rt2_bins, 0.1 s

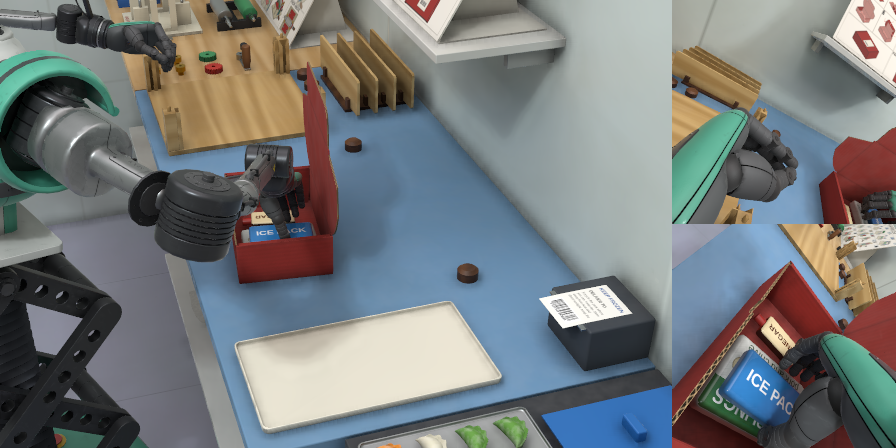R 427 -234 49, 19 -10 -98, 49 87 0, 68, tips 14 2 124, 21 85 125, 4 85 126, -12 85 121, -27 87 109. L 481 212 213, 1 -95 -31, -100 1 -7, 0, tips 15 -41 124, 21 -51 126, 4 -49 125, -13 -51 122, -28 -53 109. Base. Camera -424 -1422 975, 54 66 -53, 77 -64 -1

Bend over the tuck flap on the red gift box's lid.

0 127 129 139 128 128 128 84 128 129 128 128 128 128 128 128 128 128 128 128 128 128 128 128 128 128 128 128 128 255 128 128 128 128 128 128 128 128 128 128 128 128 128 128 128 128 128 128
